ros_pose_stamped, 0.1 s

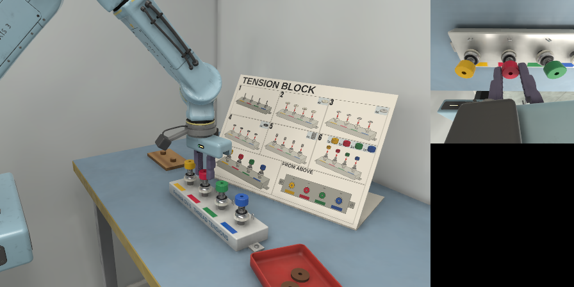R 544 -154 91, 0 0 -100, 22 -97 0, 25. Camera 161 -805 427, 51 79 -34, 84 -54 0
pose: {position: {x: 0.5441, y: -0.1538, z: 0.0911}, orientation: {x: -0.994, y: -0.112, z: -0.001, w: 0.001}}
gripper: {position: 0.0255}

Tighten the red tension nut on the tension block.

pose: {position: {x: 0.5509, y: -0.1546, z: 0.0901}, orientation: {x: -0.990, y: 0.140, z: 0.005, w: 0.001}}
gripper: {position: 0.0000}
